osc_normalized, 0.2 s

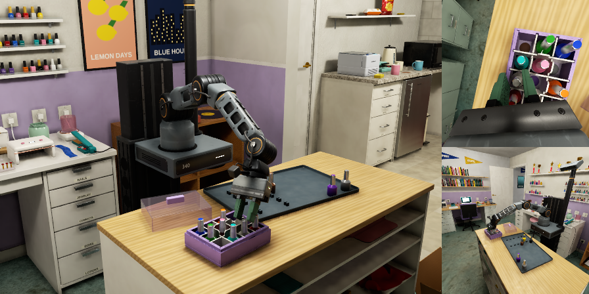R 696 -232 97, 22 -53 -82, -93 -38 0, 26. Base. Camera 1461 -971 622, -72 62 -30, 65 76 0

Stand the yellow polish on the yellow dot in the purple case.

[-0.008, 0.011, 0.121, 0.000, 0.000, 0.000, 0.38, 0.000, 0.000, 0.000]
